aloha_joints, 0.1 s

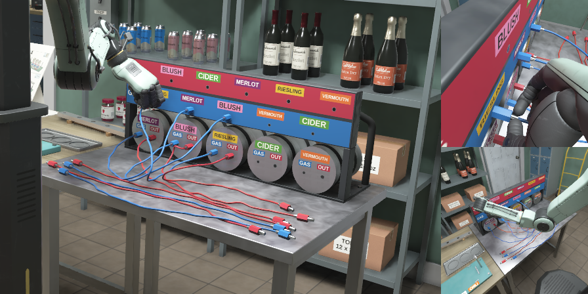R joints -34 30 75 -39 -102 127, 665 222 163, 45 11 -89, -3 -99 -14, 0, tips 22 46 128, 24 72 129, 8 52 87, -13 49 77. Torso joints 758. Base. Camera -862 -983 558, 82 51 -25, 54 -84 7
[-0.591, 0.518, 1.316, -0.673, -1.783, 2.210, 0.00, 0.022, 0.046, 0.128, 0.024, 0.072, 0.129, 0.008, 0.052, 0.087, -0.013, 0.049, 0.077, 0.758, 0.000, 0.000, 0.000]

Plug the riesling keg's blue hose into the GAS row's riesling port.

[-0.570, 0.545, 1.281, -0.667, -1.743, 2.194, 0.00, 0.022, 0.046, 0.128, 0.024, 0.070, 0.129, 0.008, 0.052, 0.089, -0.013, 0.049, 0.079, 0.758, 0.000, 0.000, -0.001]
